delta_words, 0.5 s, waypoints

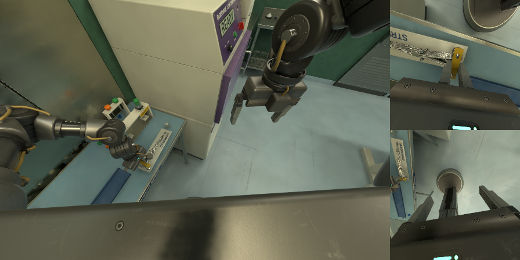R 168 287 229, 0 100 0, 100 0 6, 110. L -281 678 237, 2 100 5, -34 6 -94, 17. Camera 1624, 0 83 55, 100 0 0

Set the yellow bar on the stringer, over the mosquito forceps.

R right 0 tipaway 0 L right 0 tipaway 0 open 15
